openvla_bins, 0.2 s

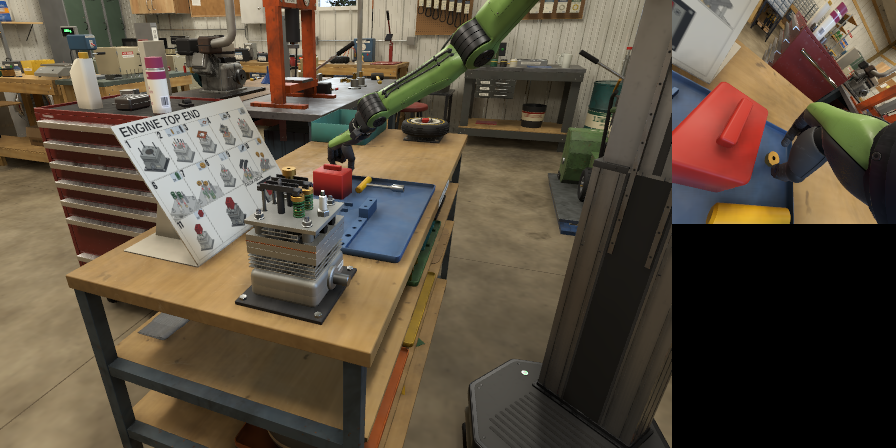R 19 -159 1248, 7 82 57, -79 -30 53, 19, tips 15 23 125, 15 71 126, 6 43 74, -10 40 66. Base. Camera 1240, -1 -91 -42

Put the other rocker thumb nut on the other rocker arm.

128 129 128 125 132 132 50 128 128 128 128 128 128 128 128 128 128 128 128 128 128 128
